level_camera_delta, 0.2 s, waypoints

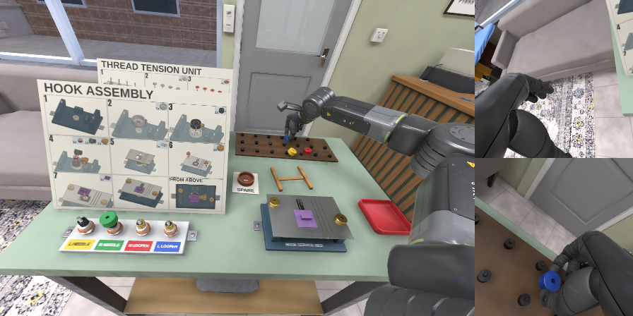R 241 391 614, 0 100 0, -2 0 100, 13, tips 15 27 124, 16 66 125, 6 43 72, -10 40 64, -21 39 58. L -490 103 36, 0 100 0, 48 0 -88, 96, tips 15 12 123, 21 -106 124, 4 -106 125, -13 -107 122, -28 -104 102. Base. Head -29 32. Camera 415, 5 64 76, 100 -8 0

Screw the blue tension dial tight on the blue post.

R499488498500500500487t500510498i501492498m500500497r500500497l501500498 L500500500 B500500500 E500500
